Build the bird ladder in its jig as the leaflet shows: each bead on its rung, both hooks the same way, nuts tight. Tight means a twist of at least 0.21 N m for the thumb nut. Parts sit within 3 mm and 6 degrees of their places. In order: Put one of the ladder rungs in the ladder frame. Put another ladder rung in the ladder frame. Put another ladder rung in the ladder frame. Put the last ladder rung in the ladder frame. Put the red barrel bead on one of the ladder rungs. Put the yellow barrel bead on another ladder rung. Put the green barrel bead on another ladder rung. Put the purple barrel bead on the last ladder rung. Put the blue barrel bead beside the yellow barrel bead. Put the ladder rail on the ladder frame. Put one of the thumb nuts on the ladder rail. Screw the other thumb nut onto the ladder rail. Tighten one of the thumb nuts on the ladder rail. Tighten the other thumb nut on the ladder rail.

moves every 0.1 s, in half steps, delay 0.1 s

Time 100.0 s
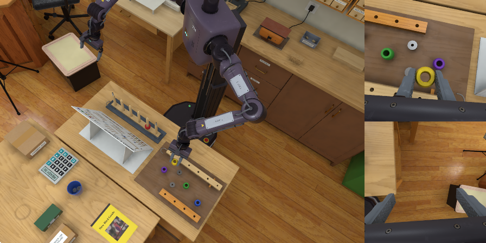C562 R391809519467594490417476551110e456724584 L520838366478589460413500548034e599731387

L464464601506504496500
L462464601506504496500
L462464601504506496500e423508479
L464466601504506496500e407506481
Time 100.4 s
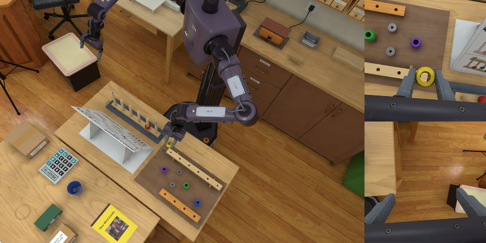C562 R390809519467594490417476551110e456724584 L512830388478591465415500552034e591733384

L463466599504504498500
L453472594502504498500
L439478592500504500500e352504507
L425488583496502502500e333486524
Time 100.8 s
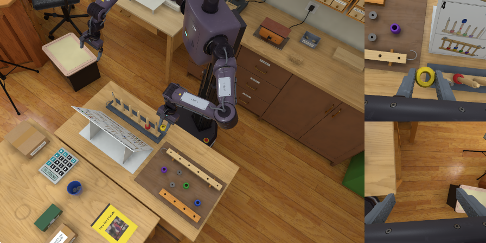C562 R391809519467594490417476551110e456724584 L502824409478592467417499556034e569735381

L417492573492502506500e334468544
L416496567490502506500e342456565
L418496561490500506500e359456579
L426496555492500508500e387458582
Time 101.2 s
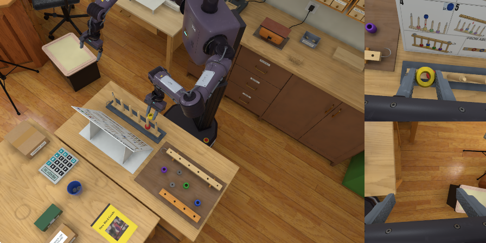C562 R390809519467594490417476551110e456724584 L483822425475589462418501557034e534729390

L440498548494502506500e415462577
L453500538496502504500e436470570
L463506529496500504500e452484558
L473516519e469502539
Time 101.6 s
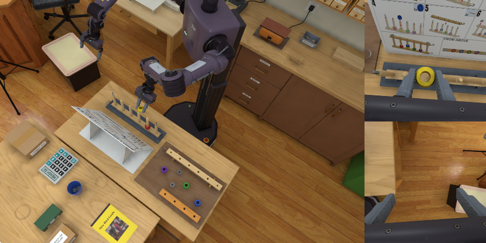C562 R390810520467594490417476551110e456724584 L469823435471585457418501557034e512720411

L484526509498502502500
L494530504
L500526500
L504514500
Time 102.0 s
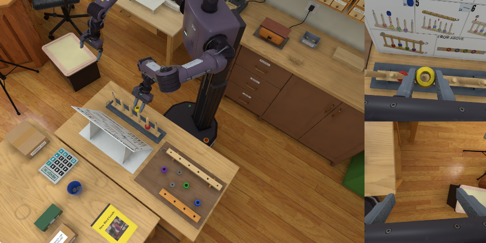C562 R390810520467594490417476551110e456724584 L466828437470585456418501557034e509722414

L504504500
hold
hold
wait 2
L504498496
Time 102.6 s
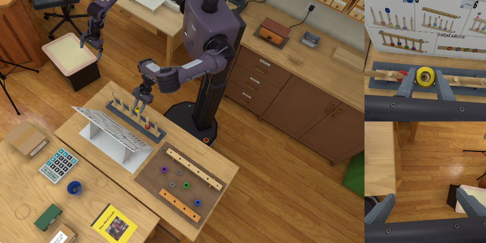C562 R390809520467594490417476551110e456724584 L466830437470585456418500557034e508724414

L506498496
hold
hold
L502500498
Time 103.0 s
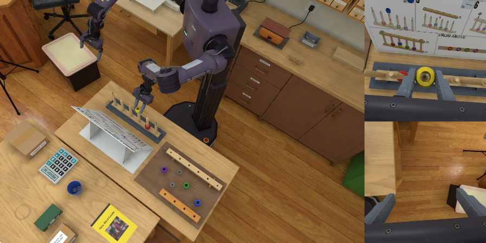C562 R390809520467594490417476551110e456724584 L467830436470585456418500557034e509724414

hold
hold
L504506498
L504512498
L502512498
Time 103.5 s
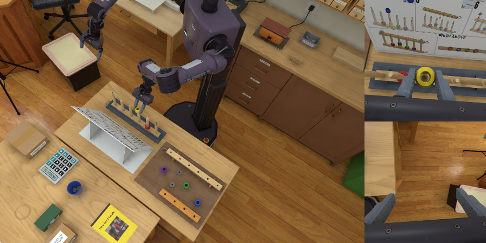C562 R390809520467594490417476551110e456724584 L466831436470585456418501557034e508725414

L502512500
L504514500
L504516500
L502518498
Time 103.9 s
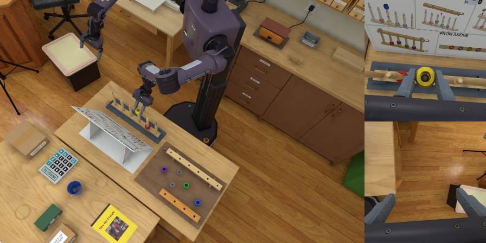C562 R390809520467594490417476551110e456724584 L466834436470585456418501557034e508727414

L504530498
L504548500
L502564500e500556504
L502572500e510574496
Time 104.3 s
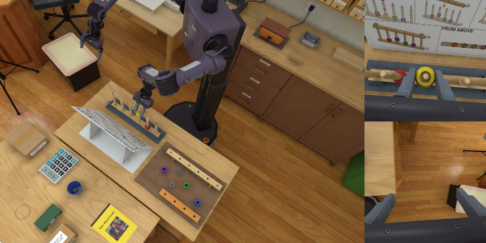C562 R390809520467594490417476551110e456724584 L467841436470585456418501557034e507731416

L504572498e514574498
L504562498e510556504
L504548498e510544504
L504532500e512534496
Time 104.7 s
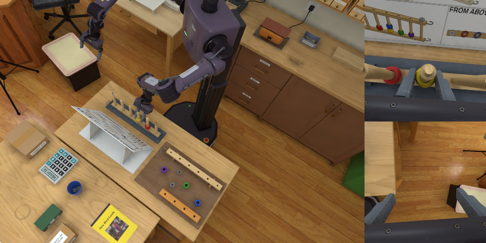C562 R390810520467594490417476551110e456724584 L466857436470585456418501557034e509746416

L502518498500500502512e508522498
L502506500
hold
hold
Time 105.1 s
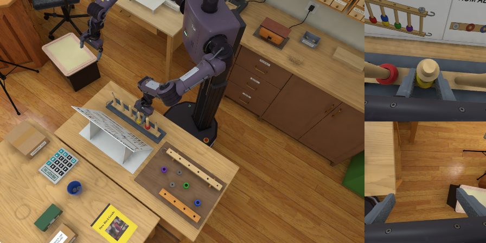C562 R390809520467594490417476551110e456724584 L466862436469585456418500557034e511751415

hold
hold
hold
hold
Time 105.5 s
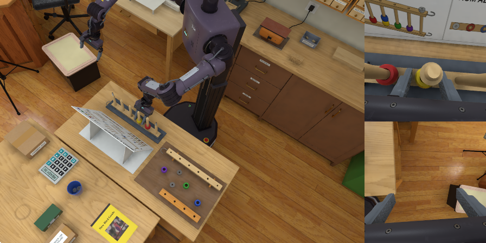C562 R390809520467594490417476551110e456724584 L466862436470585456418500557045e511751416

L508486506
L514468514
L521446525
L531430533
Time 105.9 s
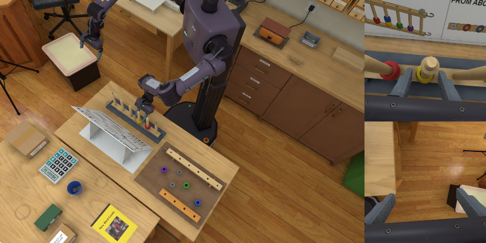C562 R390810520467594490417476551110e456724584 L468857438469585456418500557045e511750415

L541422531502500498500e488456502
L551428520504500498500e484432501
L570454488506498496500e505436476
L588482457508498492500e538458441
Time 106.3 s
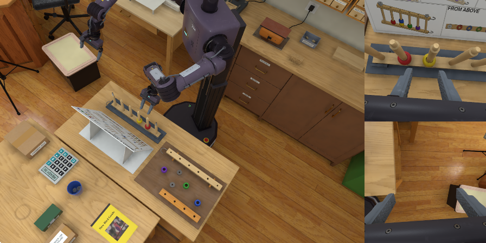C562 R390809520467594490417476551110e456724584 L477841444470586459418499558045e509740414

L594496439510500490500e571478418
L594500435510500492500e589486411
L588500433508498494500e609496414
L581500429506498494500e641508413
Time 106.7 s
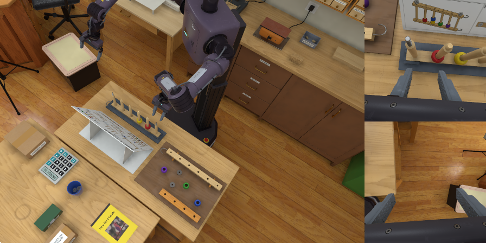C562 R390810519467594490417476551110e456724584 L499840429476591465418500557045e529734394

L567502420504496498500e669514426
L555504412500496500500e678516448
L547506402496496502500e671508472
L544506397496494504500e656496493
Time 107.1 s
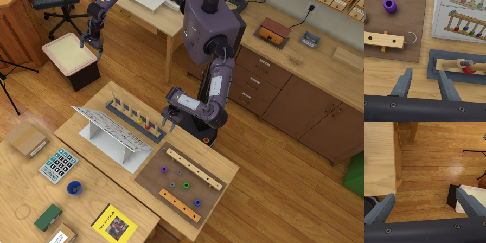C562 R390809520467594490417476551110e456724584 L510841413477591466416500555045e558736383

L540506399496494504500e632490507
L540506399494494502500
L540506399494496502500
L539506401496496504500
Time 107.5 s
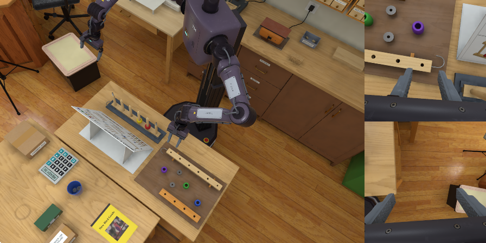C562 R391809519467594490417476551110e456724584 L519843390478589461414500551045e587734383

L539504401496494504500
L539504401494494502500
L541506401494494502500
L539506401496494504500
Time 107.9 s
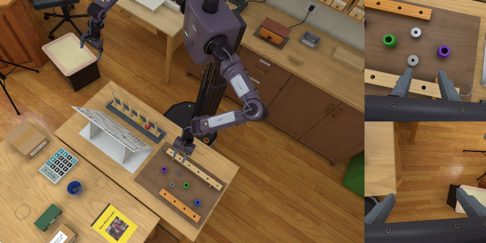C562 R391809519467594490417476551110e456724584 L529845365478587457411500546045e602731388

L539506401496494504500
L537506405494496502500
L535510419494496502500
L526514437496496502500
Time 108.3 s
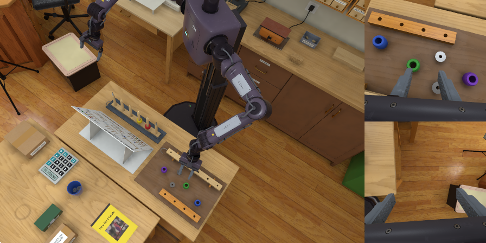C562 R391809519467594490417476551110e456724584 L536847345478586453410500543045e604730389

L517520461
L509524482
L504514496
hold
